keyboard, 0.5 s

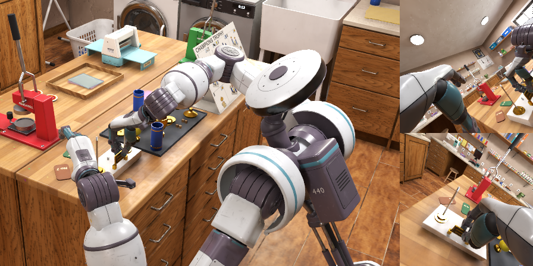R -188 1000 1549, -7 100 3, -90 -7 44, 0, tips 21 49 152, 34 66 154, 7 66 153. L -286 858 1271, -38 66 65, 33 75 -57, 119, tips 21 14 152, 30 -130 154, 6 -130 154. Base. Camera 1081, 4 51 86, 100 -8 0

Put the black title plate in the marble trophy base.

R> a1 f5 w1
